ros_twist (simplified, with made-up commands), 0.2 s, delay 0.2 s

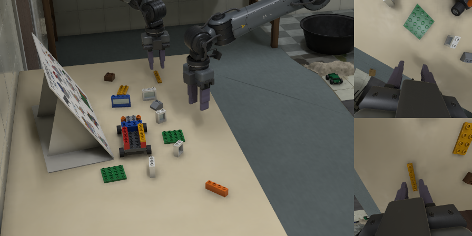R -83 -190 53, 0 0 -100, 71 -71 0, 30. L 143 128 87, 0 0 -100, -35 -94 0, 45. Base. Camera 1465 940 925, -72 -49 -50, -55 84 -3

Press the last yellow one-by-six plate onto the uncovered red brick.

right_twist: {linear: {x: -0.004, y: -0.001, z: -0.061}, angular: {x: 0.00, y: 0.00, z: 0.00}}
right_gripper: {position: 0.030}
left_twist: {linear: {x: 0.000, y: 0.000, z: 0.000}, angular: {x: 0.00, y: 0.00, z: 0.00}}
left_gripper: {position: 0.045}
cmd_vel: {linear: {x: 0.000, y: 0.000}, angular: {z: 0.00}}
